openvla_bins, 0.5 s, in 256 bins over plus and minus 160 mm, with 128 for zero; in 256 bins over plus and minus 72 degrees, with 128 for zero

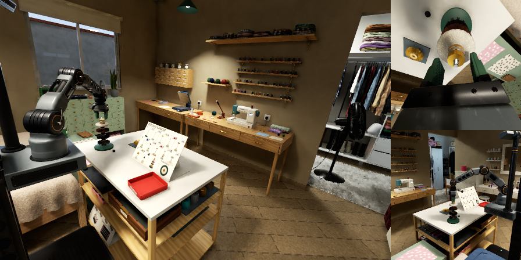R -740 -102 1382, -8 95 31, -100 -6 -7, 56. Base. Camera 1428, 8 -95 -31

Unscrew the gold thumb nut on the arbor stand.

127 140 132 128 128 128 152 128 128 128
